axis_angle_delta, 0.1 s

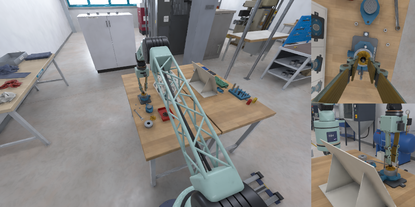R 1081 -48 133, 1 0 -100, 0 100 0, 32. Camera 59 182 858, 70 -25 -66, -34 -94 0

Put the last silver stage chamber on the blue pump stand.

position: -0.3 0.0 2.6; rotation: 0.11 0.99 -0.03 0.3
